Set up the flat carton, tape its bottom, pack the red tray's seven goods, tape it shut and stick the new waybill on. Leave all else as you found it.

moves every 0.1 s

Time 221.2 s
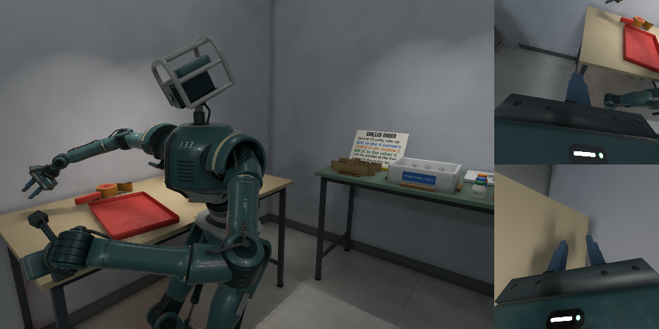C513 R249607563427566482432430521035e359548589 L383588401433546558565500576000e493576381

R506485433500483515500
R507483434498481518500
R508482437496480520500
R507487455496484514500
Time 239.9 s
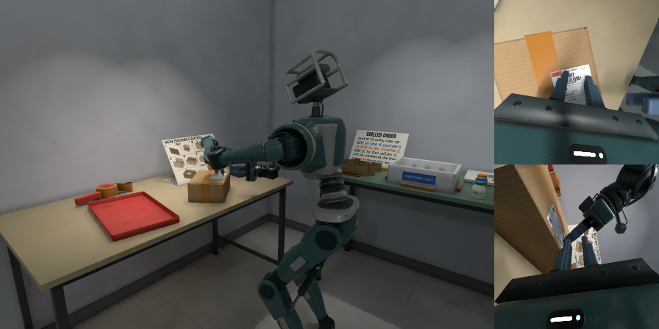C513 R480594635403500525500400500024e560574683 L463605649524586544587500451030e468562552

R509469554500476501540e577440549 L500506491
R507474547500480500500 L500504494
R506482534500485499500 L500499494
R503491519500491499500 L499497491
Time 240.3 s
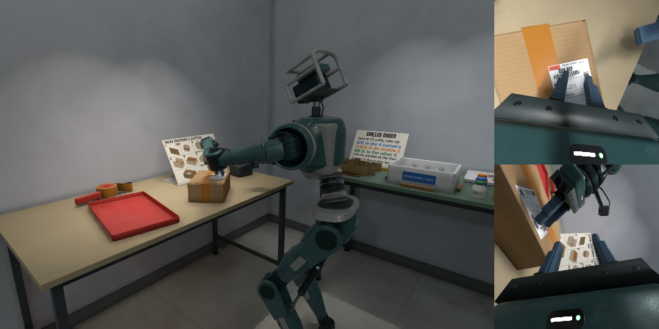C513 R483584652400500499500400500059e589554697 L463606646524586544587500451030e467563549

R501496508 L498497487
R500499502 L499500487
L500506491
L500505495
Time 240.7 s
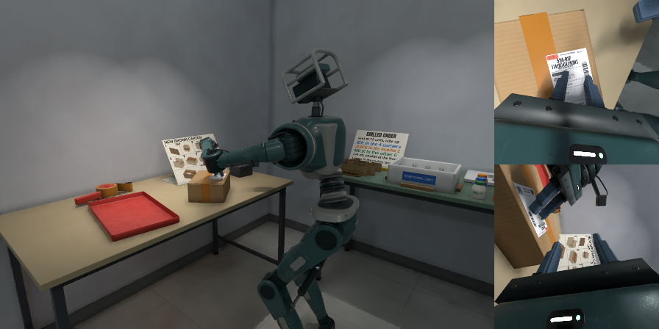C513 R483584653400500498500400500060e592553697 L462606642524586545587500451030e466564544

L500499494
L499497490
L499497486
L499500487
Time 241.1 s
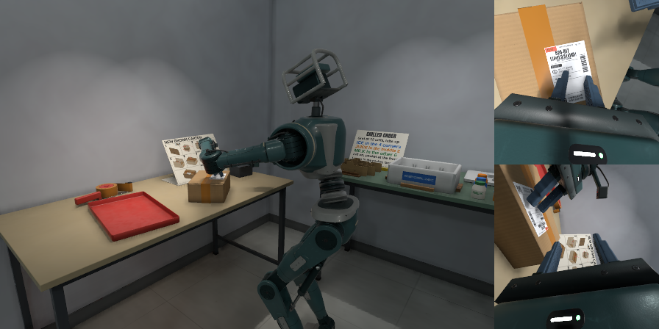C513 R483584653400500498500400500060e592553697 L462605637524586544587500451030e465564540

L500506491
L500505495
L500498494
L499497490
